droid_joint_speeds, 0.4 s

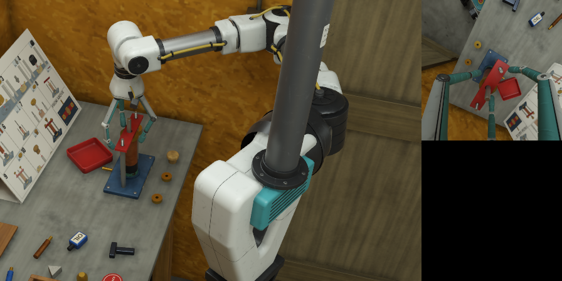R joints 82 50 -91 112 82 -85 33, 544 -217 988, 0 0 -100, 87 48 0, 79, tips 0 -35 200, 44 26 200, -45 26 199. Torso joints 467. Base. Camera -365 636 2078, 45 -60 -66, -76 -65 8

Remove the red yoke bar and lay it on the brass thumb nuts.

[0.00, 0.00, 0.00, 0.00, 0.00, 0.00, 0.00, 0.61, 0.000, 0.033, -0.002, 0.000, 0.000, 0.000, 0.000, 0.000, 0.000, 0.000, 0.000, 0.000, 0.000]
